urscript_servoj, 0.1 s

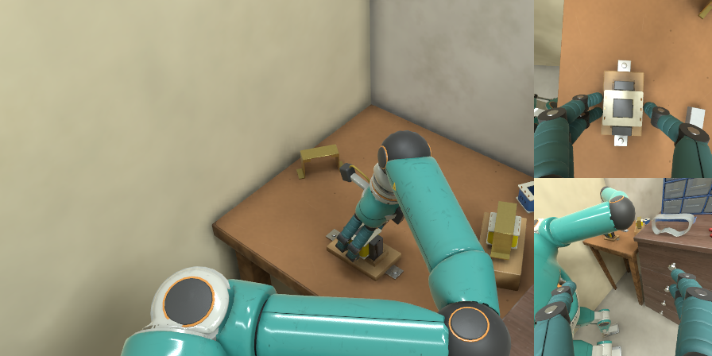R joints 60 97 -7 132 -35 47 -117, 365 -101 216, 5 89 -45, 97 -14 -18, 126, tips 0 -75 146, 12 74 147, -12 74 147. L joints 124 7 98 119 -106 -80 124, 328 509 47, -23 24 -94, 72 69 1, 56, tips 0 37 146, 12 -36 146, -12 -36 147. Torso joints 366. Base. Camera 239 -332 945, -5 75 -66, 99 -2 -10
servoj([1.0478, 1.6918, -0.1213, 2.3094, -0.6140, 0.8246, -2.0394]) # right
rq_move(0) # right
set_thumb([0.000, -0.075, 0.146]) # right
set_index([0.012, 0.074, 0.147]) # right
set_middle([-0.012, 0.074, 0.147]) # right
servoj([2.1628, 0.1253, 1.7079, 2.0793, -1.8482, -1.3876, 2.1597]) # left
rq_move(142) # left
set_thumb([0.000, 0.037, 0.146]) # left
set_index([0.012, -0.036, 0.146]) # left
set_middle([-0.012, -0.036, 0.147]) # left
set_torso([0.366])
set_base([0.000, 0.000, 0.0000])

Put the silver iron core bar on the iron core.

servoj([1.0493, 1.6940, -0.1175, 2.3088, -0.6111, 0.8258, -2.0383]) # right
servoj([2.1955, 0.1366, 1.6871, 2.0675, -1.8886, -1.3959, 2.1623]) # left
rq_move(153) # left
set_thumb([0.000, 0.033, 0.146]) # left
set_index([0.012, -0.032, 0.146]) # left
set_middle([-0.012, -0.032, 0.147]) # left
set_torso([0.365])
